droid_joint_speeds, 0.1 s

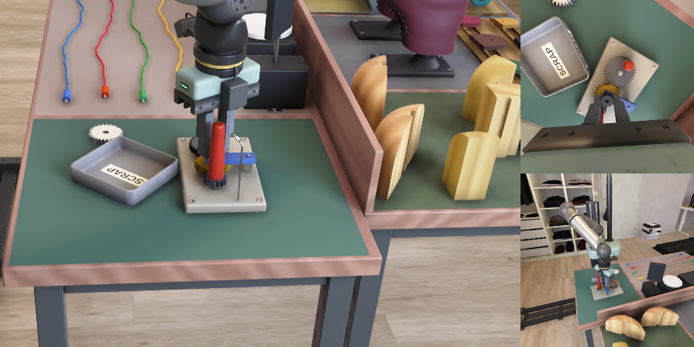R joints 50 53 62 102 -54 61 -90, 556 -71 58, 0 0 -100, 85 53 0, 22. Torso joints 453. Camera 426 -1066 642, 17 83 -53, 99 -15 8

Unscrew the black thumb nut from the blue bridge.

[0.06, 0.09, 0.12, 0.01, -0.11, 0.08, -0.90, 1.00, 0.001]
